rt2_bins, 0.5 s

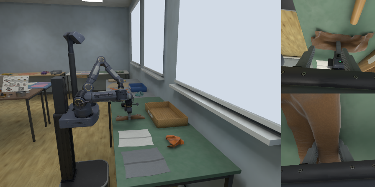R 473 -11 16, 0 0 -100, 3 -100 0, 42. L 414 156 151, 1 -52 -85, 100 3 0, 61. Base. Camera 312 -1622 688, 17 95 -25, 99 -17 0

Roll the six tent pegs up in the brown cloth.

0 128 128 130 128 128 128 169 128 128 128 128 128 128 115 128 128 128
